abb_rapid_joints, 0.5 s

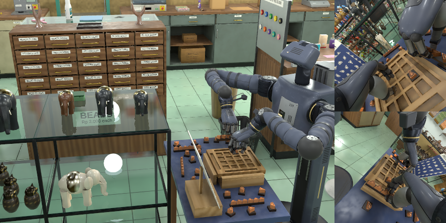R joints 90 59 -86 133 93 -56 -1, 373 -101 905, 1 0 -100, 26 97 0, 5, tips 15 36 124, 24 57 125, 6 57 125, -10 43 56, -22 42 51. L joints 90 35 -89 134 53 -82 78, 421 33 894, 3 0 -100, -92 40 -3, 22, tips 15 -28 124, 24 -65 125, 6 -66 125, -10 -40 66, -22 -39 60. Torso joints 580. Camera 1412 1379 1828, -38 -83 -41, -91 42 0
T_ROB_R: MoveAbsJ [89.9,59.3,-85.5,133.4,93.3,-56.0,-1.0], vmax, fine, tool0;
T_ROB_R: g_MoveTo 5.4;
T_ROB_R: Set_thumb [15.3,36.4,124.2];
T_ROB_R: Set_index [23.9,56.6,125.2];
T_ROB_R: Set_middle [6.2,57.1,125.2];
T_ROB_R: Set_ring [-10.0,42.6,55.8];
T_ROB_R: Set_little [-21.9,41.5,51.0];
T_ROB_L: MoveAbsJ [90.1,35.0,-88.8,133.7,53.0,-82.0,77.7], vmax, fine, tool0;
T_ROB_L: g_MoveTo 22.0;
T_ROB_L: Set_thumb [14.6,-28.1,124.0];
T_ROB_L: Set_index [23.6,-64.7,125.2];
T_ROB_L: Set_middle [6.4,-65.6,125.0];
T_ROB_L: Set_ring [-9.8,-40.3,66.2];
T_ROB_L: Set_little [-21.5,-38.8,60.0];
Set_torso [579.5];

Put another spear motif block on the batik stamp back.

T_ROB_R: MoveAbsJ [91.9,41.5,-87.8,124.0,86.8,-54.6,9.9], vmax, fine, tool0;
T_ROB_R: g_MoveTo 0.0;
T_ROB_R: Set_thumb [16.1,47.6,120.7];
T_ROB_R: Set_index [23.0,51.6,123.5];
T_ROB_R: Set_middle [5.5,51.3,122.3];
T_ROB_R: Set_ring [-10.1,42.6,55.8];
T_ROB_R: Set_little [-21.6,41.9,51.2];
T_ROB_L: MoveAbsJ [88.2,58.6,-89.7,126.5,69.1,-56.2,31.9], vmax, fine, tool0;
T_ROB_L: g_MoveTo 21.9;
T_ROB_L: Set_thumb [14.6,-28.5,124.2];
T_ROB_L: Set_index [23.3,-64.6,125.7];
T_ROB_L: Set_middle [6.5,-65.8,125.1];
T_ROB_L: Set_ring [-9.9,-40.4,65.6];
T_ROB_L: Set_little [-21.3,-38.8,60.1];
Set_torso [576.5];
